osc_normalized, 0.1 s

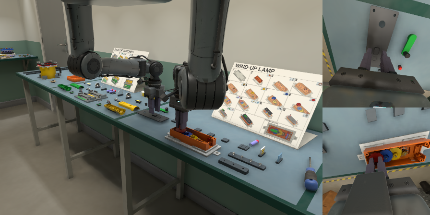R 314 35 860, 0 0 -100, 0 -100 0, 12. L 388 270 845, 0 0 -100, 100 0 0, 28. Base. Camera -362 -514 1245, 67 66 -34, 70 -71 0

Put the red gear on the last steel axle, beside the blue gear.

[0.001, 0.000, -0.011, 0.000, 0.000, 0.000, 1.00, 0.000, 0.000, 0.000, 0.000, 0.000, 0.000, 0.40, 0.000, 0.000, 0.000]
